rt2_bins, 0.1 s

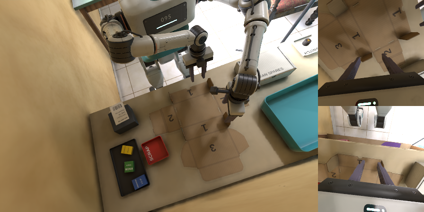R 359 64 75, 14 -2 -99, 8 100 0, 48. L 587 98 92, -1 0 -100, -91 41 1, 84. Base. Camera 753 -166 846, -39 -2 -92, 35 92 -17

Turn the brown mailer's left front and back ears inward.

0 127 140 127 128 128 128 240 132 128 128 128 127 144 88 128 128 128
